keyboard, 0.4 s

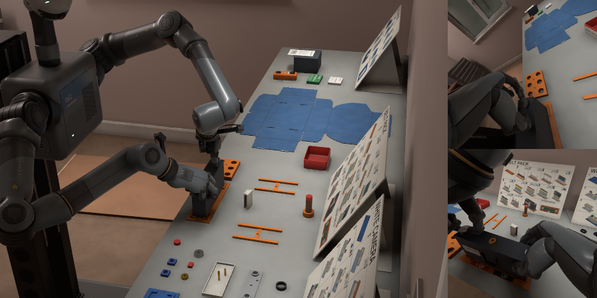R -88 869 1382, 14 86 49, 96 -1 -26, 34, tips 17 20 124, 26 71 124, 6 71 124, -14 43 56. L -54 855 1526, 0 100 -1, 8 -1 -100, 10, tips 19 -28 108, 25 -62 109, 6 -45 64, -13 -42 57. Base. Camera 1789, -1 47 88, 100 3 0

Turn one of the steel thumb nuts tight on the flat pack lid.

R> x14 L> e2 x10
